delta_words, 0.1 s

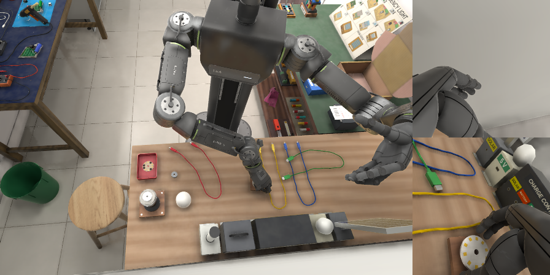R 257 871 277, 0 100 0, 70 0 -72, 54, tips 13 6 105, 20 73 106, 5 73 105, -9 33 56, -18 33 50. L 280 335 170, -99 -10 7, 10 -33 94, 81, tips 13 10 103, 18 -89 104, 3 -89 105, -11 -90 102, -24 -88 86. Base. Camera 898, 5 88 48, 100 -6 0

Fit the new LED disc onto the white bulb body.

R down 1 close 8t499506500i500495500m500494500r500500500l500500500 L tipaway 0 B500500500
